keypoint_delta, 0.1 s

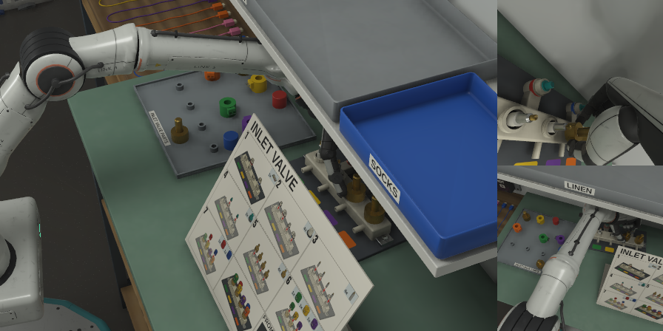R 179 1068 1098, 3 86 -51, 100 -2 2, 16, tips 21 40 176, 22 91 178, 9 64 89, -14 60 80, -31 59 73. Base. Camera 1130, -2 68 74, 100 3 0

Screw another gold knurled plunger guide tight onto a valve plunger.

R501500501513500500483501499t502517495i502483495m500500500r499500500l500500500 B500500500
